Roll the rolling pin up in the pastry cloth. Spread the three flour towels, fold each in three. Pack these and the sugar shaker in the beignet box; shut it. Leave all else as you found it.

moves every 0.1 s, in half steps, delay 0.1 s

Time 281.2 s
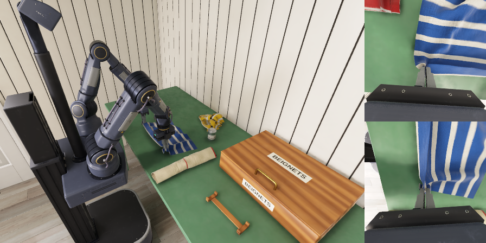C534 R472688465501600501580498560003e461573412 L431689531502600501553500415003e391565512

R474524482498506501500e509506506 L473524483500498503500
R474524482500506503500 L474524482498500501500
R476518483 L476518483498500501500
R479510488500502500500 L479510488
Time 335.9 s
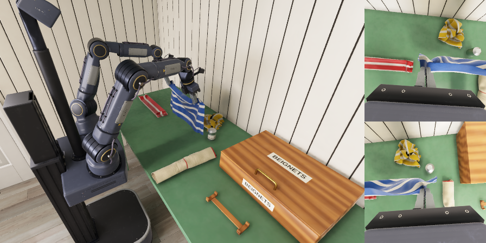C534 R516628493529594518553500415003e451563420 L475628558529594518553500415003e390560510

R497450500e501458502 L499448498e501458502
R497454500e501460502 L499454498e503460500
R497456500e501462502 L497458500e503462500
R497458500e502460503 L497458500e503460500
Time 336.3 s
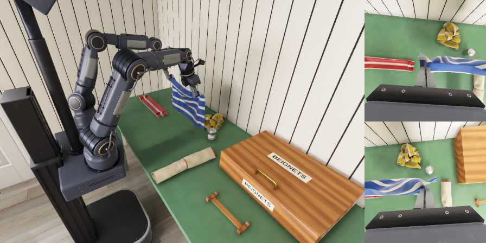C534 R515618493529594518553500415003e451554420 L475618558529594518553500415003e390551510

R497460500e502460503 L497458500e503460500
R499462498e502460503 L499460498e504460499
R499472498e504462502 L499472498e506462501
Re504478502
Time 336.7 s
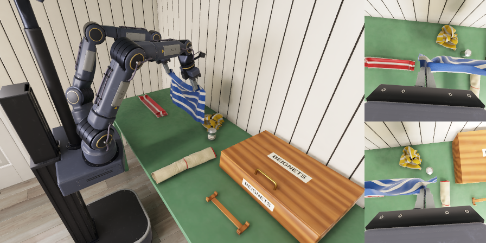C534 R515609494529594518553500415003e451545420 L475609558529594518553500415003e390542510

hold
hold
hold
hold
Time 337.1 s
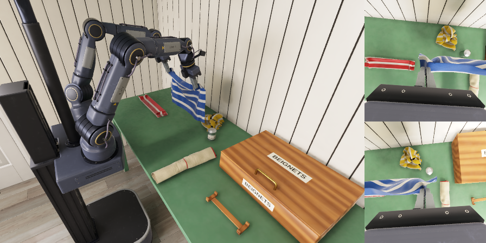C534 R516608494529594518553500415003e452542421 L475608558529594518553500415003e390539510

hold
hold
hold
hold
B502503500
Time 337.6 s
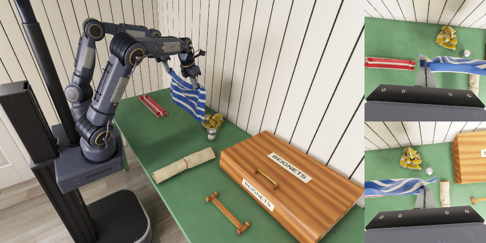C534 R516608494529594518553500415003e452542420 L475608558529594518553500415003e390539510

B506510500
B512519500
B518529500
B523537500
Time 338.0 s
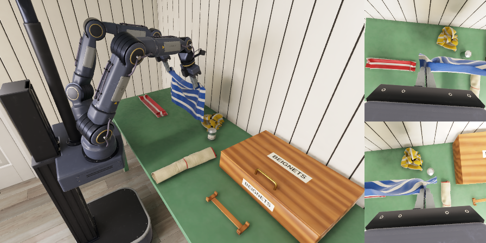C534 R516608497529594519553500415003e452543425 L475607562529594518553500415003e390539515

B528544501
B531549501
B533553500
B535556500
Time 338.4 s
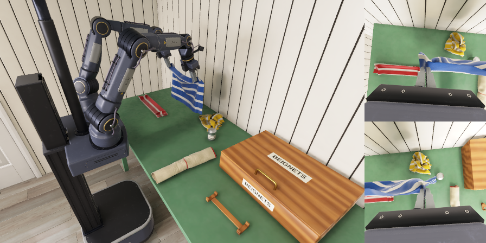C534 R516608520529594518553500415003e452543447 L475608585529594518553500415003e390539537

B536556501
B535556501
B534555501
B532552500
